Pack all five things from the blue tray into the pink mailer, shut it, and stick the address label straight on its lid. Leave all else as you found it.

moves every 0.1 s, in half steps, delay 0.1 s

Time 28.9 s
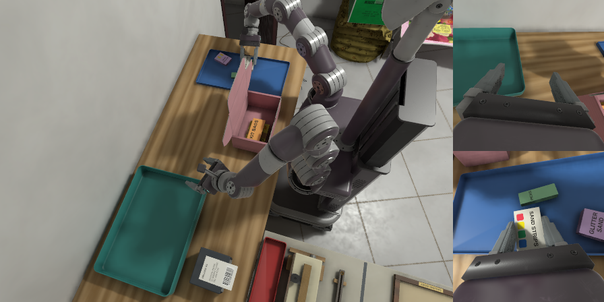C565 R497760483487568428402500518054e537684477 L449723328431558542554503584094e536643324

R502498499500500500500
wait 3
R501498497
hold
hold
R501498497
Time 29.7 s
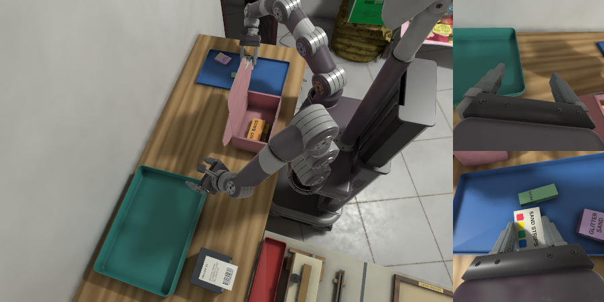C565 R497760482487568428402500518054e537683477 L449723328431558542554503584094e536643324

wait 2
R505466496
R511436490
R528426460500502500500
R546432426
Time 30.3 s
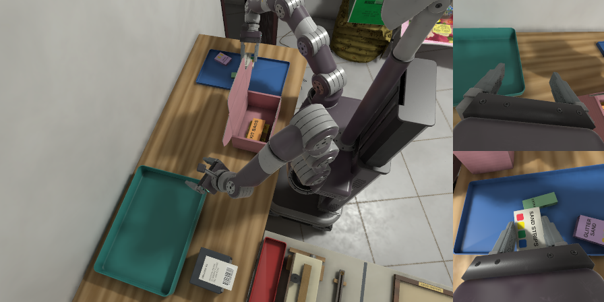C565 R498752481487569428402500518054e538679475 L449723328431558542554503584094e536643324

R556438406500504500500
R560444398
R556450393498502501500
R548454390497502499500
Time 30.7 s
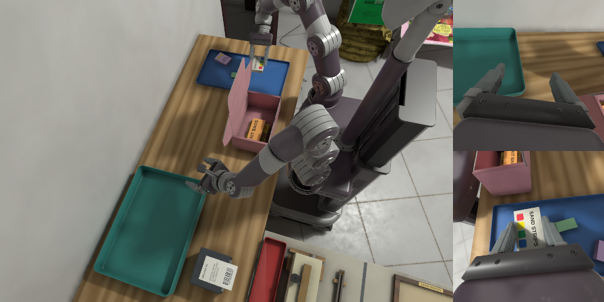C565 R509740461484569429402499521054e548660460 L449723328431558542554503584094e536643324

R536460385499504498500
R524466381
R509474376497504499500
R496482376498504501500
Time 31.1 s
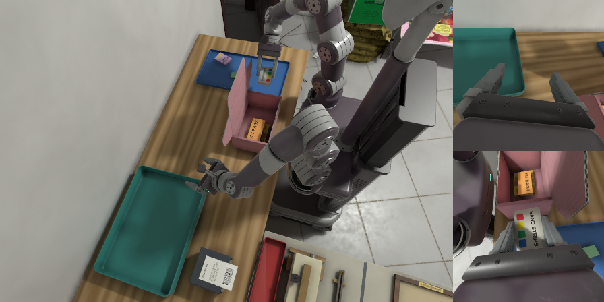C565 R515733436482569430403500524054e559648441 L449723328431558542554503584094e536643324

R482490377498504501500
R473496380498504501500
R465498383498506501500
R465500389498506501500
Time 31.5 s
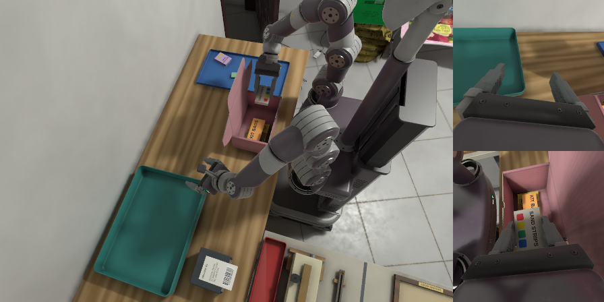C565 R510732409480569430404500527054e565645427 L449723328431558542554503584094e536643324

R471500411498504501500
R481498439e492494490 Le500502500
R489498468498502501500
R496498489
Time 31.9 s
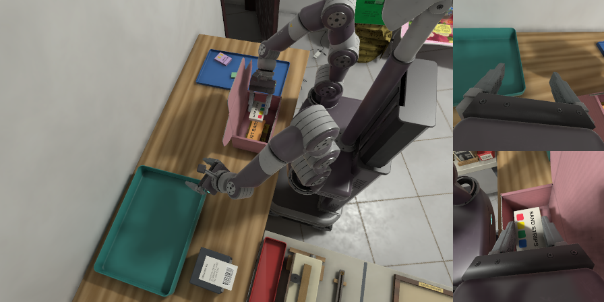C565 R505732392479569430404500529054e565644422 L449723328431558542554503584094e536643324

hold
hold
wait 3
R501500502
hold
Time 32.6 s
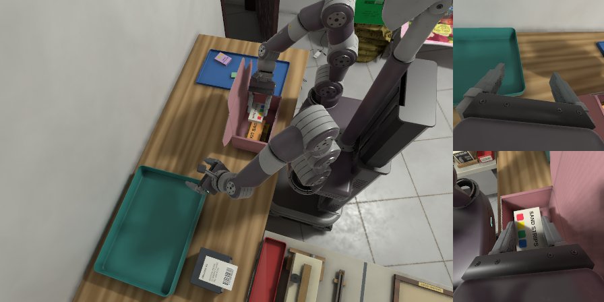C565 R504732392478568430405500530054e565644422 L449723328431558543554503584094e536643324

hold
hold
R497522492
R497546484
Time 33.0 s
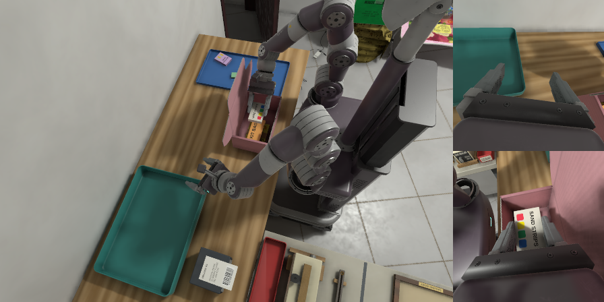C565 R504732392478568430405500530054e564644422 L449723328431558543554503584094e536643324

R495566479
R495574479
R497564484
R499550490
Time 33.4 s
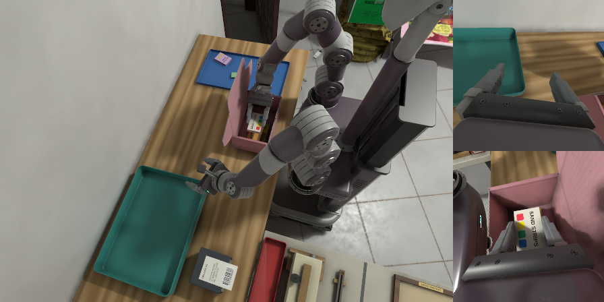C565 R503747387479568430404500530054e553648423 L449723328431558542554503584094e536643324

R501538496
R502530499
R503518501
hold
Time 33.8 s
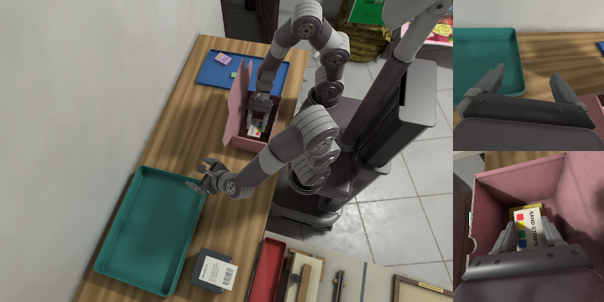C565 R502755386478568430404500530054e544653424 L449723328431558543554503584094e536643324

hold
R503500501500500500513
hold
hold
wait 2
